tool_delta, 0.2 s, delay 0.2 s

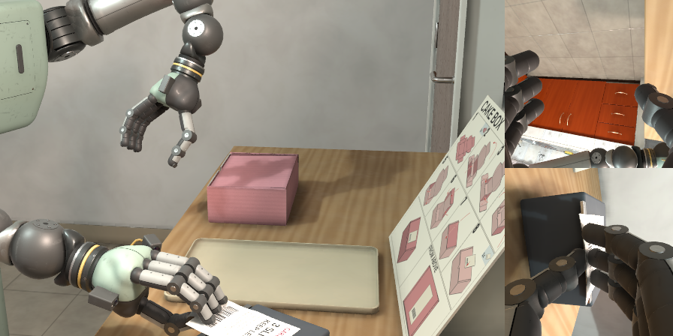R -63 426 771, 93 23 -29, 20 -97 -15, 0, tips 0 -8 144, 23 4 146, 0 6 146, -23 6 147. L -189 358 1255, -40 85 -33, 84 20 -50, 79, tips 0 49 145, 23 -48 146, 0 -48 147, -23 -47 147. Base. Camera 508, 0 30 95, 100 2 0

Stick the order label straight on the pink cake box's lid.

R501530481498501499501t500513493i500495498m500492496r500492497 L500499500500500500501t500500500i500500500m500500500r500500500 B500500500
